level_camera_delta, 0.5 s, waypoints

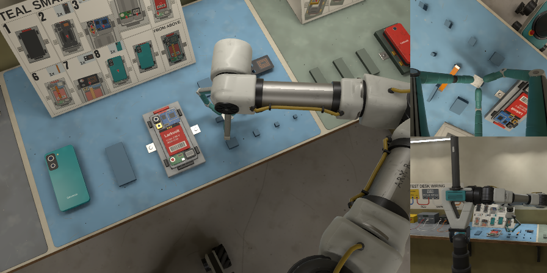R 48 980 418, 0 100 0, -88 0 -47, 24, tips 0 -18 166, 16 8 167, -17 9 167. Base. Camera 993, -1 93 36, 100 1 0

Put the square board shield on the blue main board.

R367500511501503501485t500501500i496498498m504499498 B500500500
